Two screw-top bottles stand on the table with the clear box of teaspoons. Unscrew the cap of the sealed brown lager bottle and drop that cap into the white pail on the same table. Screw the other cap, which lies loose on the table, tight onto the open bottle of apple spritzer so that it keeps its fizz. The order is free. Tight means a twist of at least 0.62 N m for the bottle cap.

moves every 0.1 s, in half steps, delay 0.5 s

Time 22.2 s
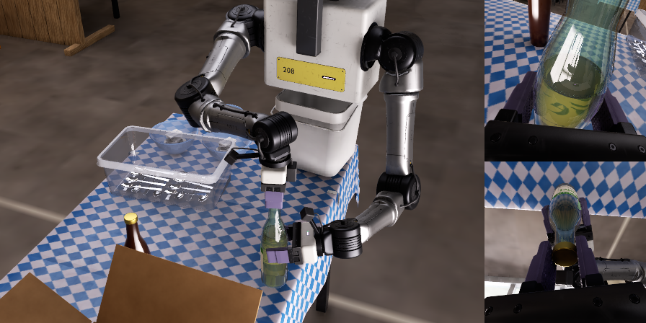C533 R512706524500600500511500599028e466675589 L508738524401515507507500600065e600744587

hold
hold
hold
hold
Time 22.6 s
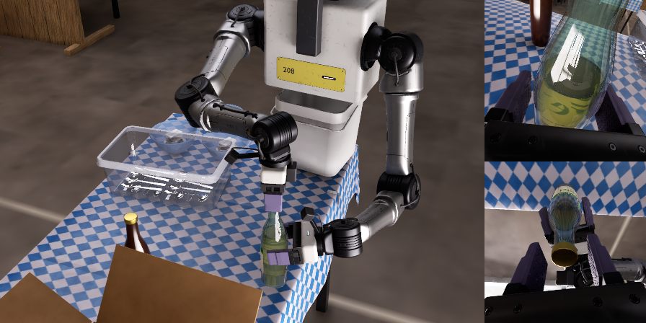C533 R512706524500600500512500599055e466675589 L509738524401515506506500600082e600744587

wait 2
R500500500500500500503 L500500500500500500497
R496494501498500501500 L510498500496502498500
R490486503495500504510 L523496500490502493489
R478480504493496508500 L543492497480504487500
R468476504490490510518 L559488495472506483482
R461480505488486511500 L568480491470508480500
R460486507488486514508 L566474491470508480492
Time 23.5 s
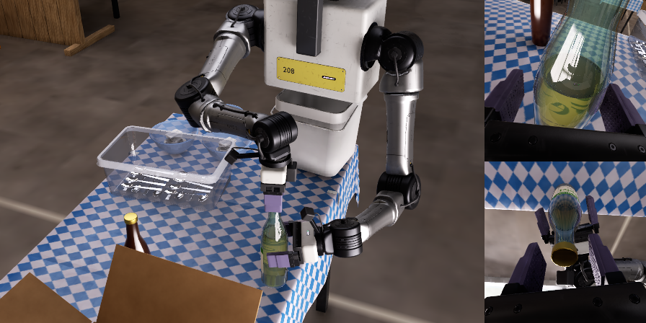C533 R512706524500600500512500599055e466675589 L509738524401515506506500600094e600744588

R460496507489486516500 L560464490470510480500e552476473
R460500507489486516507 L553456490470512480493
R459506506490484513500 L539446488470512480500
R460508507490484513508 L525438486472514479493
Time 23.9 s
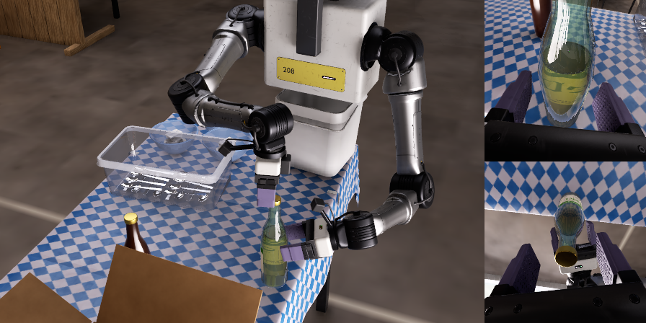C533 R507701524494600494507507599073e462673590 L519735523404526506510515598076e608742585

R460510507489486516500 L509434488473516480500
R460512507490486517500 L494432489473516480500
R460516507492486516500e467498520 L481434492473516480500
R460516507492486516500e467496520 L472438493474518479500
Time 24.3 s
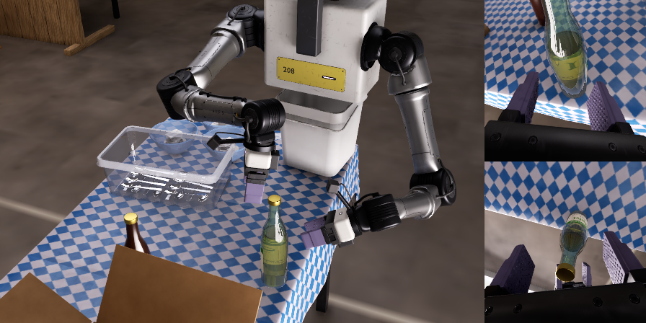C533 R498700526485597484496516599086e454671593 L531727521409541505521534592062e620737579

R460516507490488517500e468500521 L462442496474520479500
R462518509490488517500e472498519 L456446495474520479500
R463520508492486516500e470502523 L453450498477520480500
R463518508492486516500e471500522 L450454500477522480500
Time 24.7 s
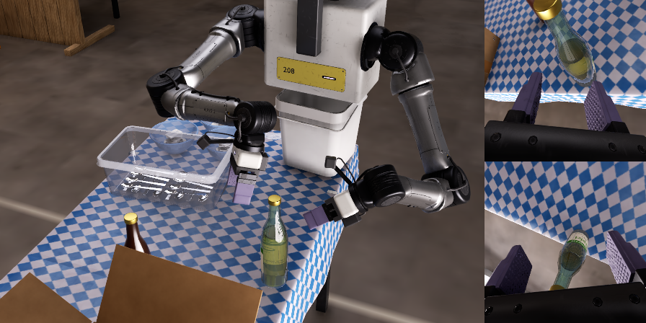C533 R490703528476594475482521596094e447672598 L532713518417555505537548580055e624728567

R462518509493488518500e472504523 L446456501477524480500
R463518508493488518500e476502521 L443460501479524478500
R465520507493488518500 L443462501480524480500
R464520505493488520500 L441466502480524480500
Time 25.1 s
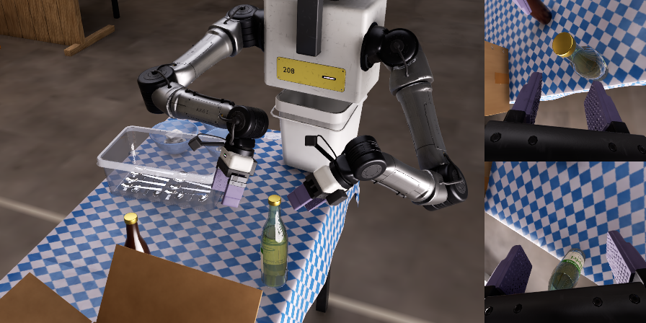C533 R482707529468588466470525592094e440671602 L524701517427568504555555563055e616717553

R465520507493488520500 L440468503482526479500e424446475
R464518505494488519500 L438470504483526478500e428438477
R465518504494490519500 L436474505484526479500e438426477
R467518500494490519500 L435476504484528479500e441422482
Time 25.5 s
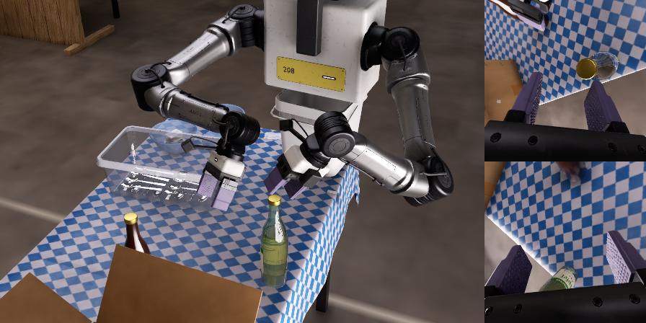C533 R474711531460582458458525587094e434672607 L512692518440580504573553543055e602706543

R470522500494490519500 L435480504487528480500e438418487
R469522498494490519500 L435482507487528480500e432424496
R469522496496490521500 L433486508487528480500e423436508
R470522493496490521500 L433490508490530480500e413444518
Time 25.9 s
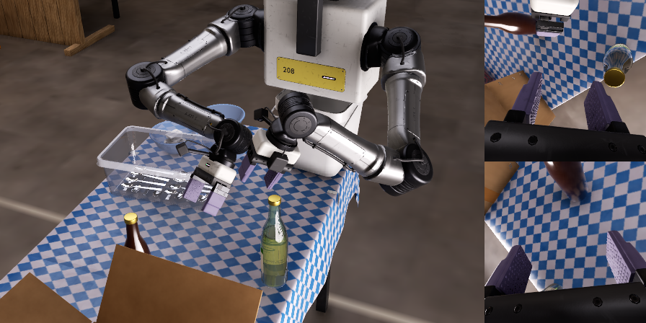C533 R466715532453573450447522582094e430672611 L499686518453588503587545521055e587693537

R472522489494492522500 L432494506492530479500e410446527
R472522486494492522500 L432500506492530479500e412450536
R475520484496492521500 L433510508492530479500
R474520482496492521500 L434518509494530479500
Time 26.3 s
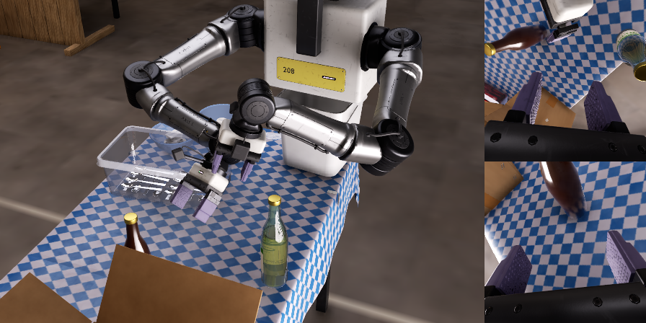C533 R459719532447563444439517577094e427673614 L485682519468595502595532498055e573676534

R477518480496492521500 L442530509496530481500
R477516480497494520500 L450542507497528482500
R479514478497496512500 L467550502498518487500
R480514480e507502492 L481550502498508494500
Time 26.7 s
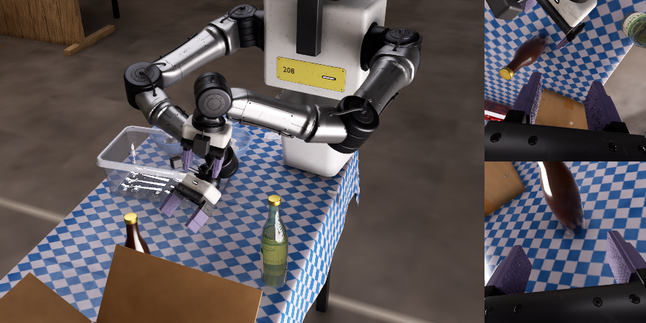C533 R453724529441552438432509572094e427674614 L471681521484599501595515474055e554665540

R488510487 L493536500
R497502492500500500500
hold
hold
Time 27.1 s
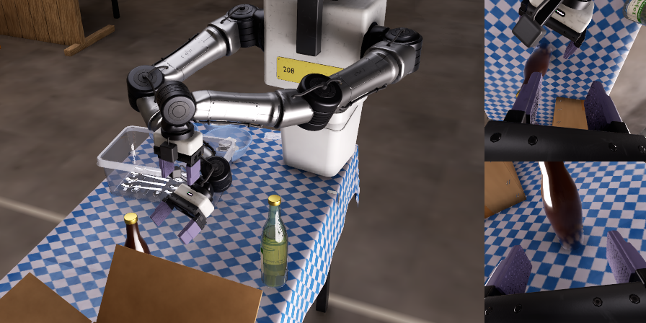C533 R448728525438542434427500569094e429676613 L459688522499600501589501455055e536657552

R480512480
R460526457
R446534445
R445534444500500500489e528518481
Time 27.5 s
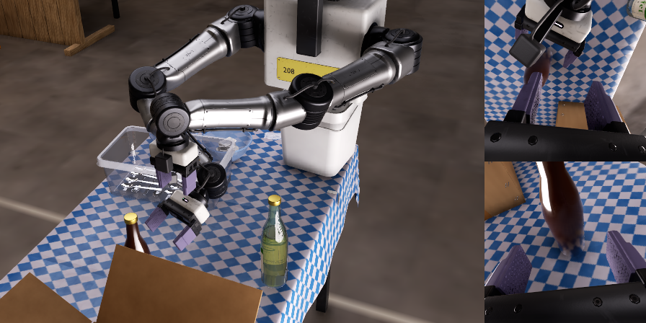C533 R446729522437541433427500569094e429677612 L458694523500600500588500453055e531658556

R454530452e530514480
R469520466e524510485
R481514482
R490508490
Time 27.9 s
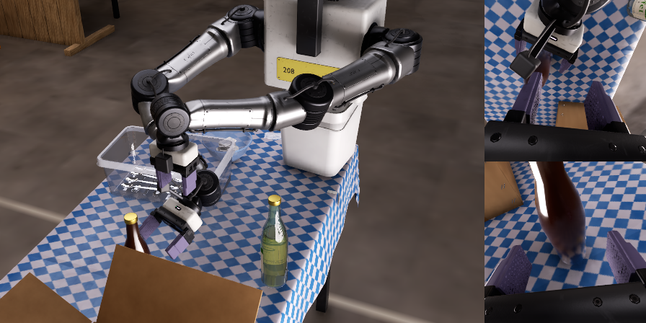C533 R440733516437541434427500569094e431679611 L458694523500600500588500453055e532659556

hold
R499500498
hold
R500500500500500500460
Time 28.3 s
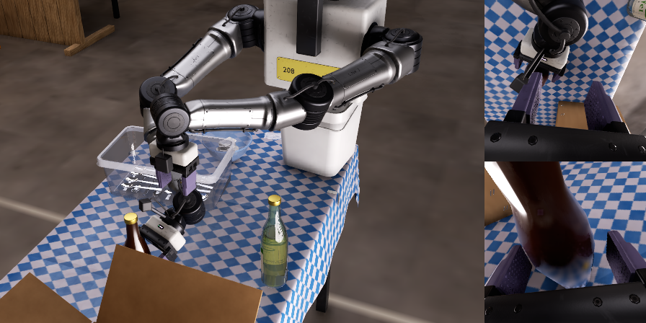C533 R432738508437541434427500569094e437682607 L458694522500600500588500453055e532659556

R500500500500500500460
R500500500500500500460
R500500500500500500460
R498500501500500500490
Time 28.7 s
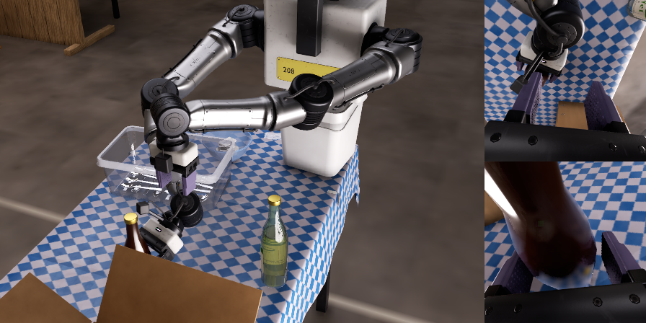C533 R431739507437541434427500569083e438683607 L458694523500600500588500453055e532659556

R498500501500500500490
R498500501500500500490
hold
hold
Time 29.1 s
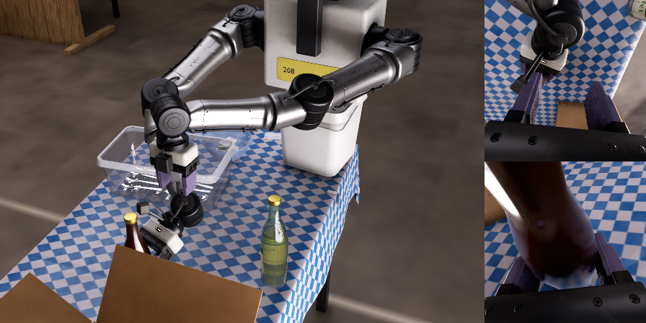C533 R431739506437541434427500569063e438683607 L458694522500600500588500453055e532659556

hold
hold
R504494502
R510488507
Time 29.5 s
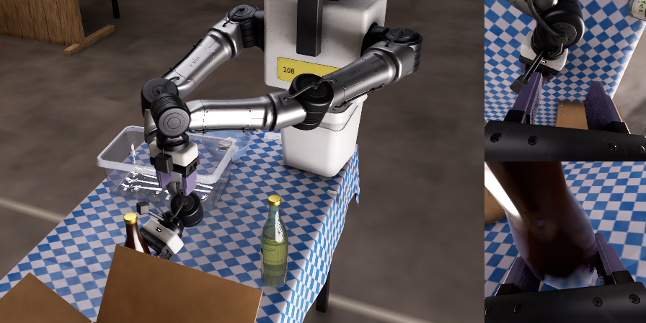C533 R431739506437541434427500569063e438683607 L458694522500600500588500453055e532659556

R525486514
R537488519
R551494524
R558494531e497494500
R562492533
R558492531
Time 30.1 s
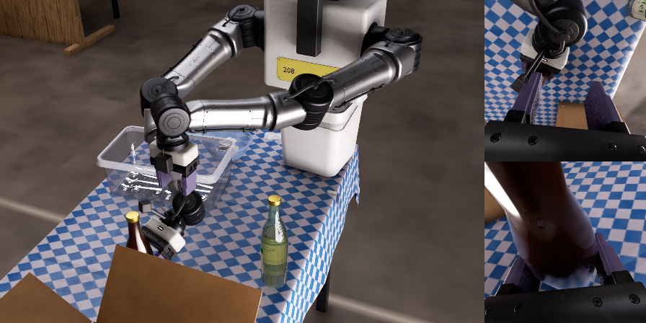C533 R432739508437541434427500569063e437683607 L458694523500600500588500453055e532659556

R553498527
R548502524
R536504518
R522504509e508502494
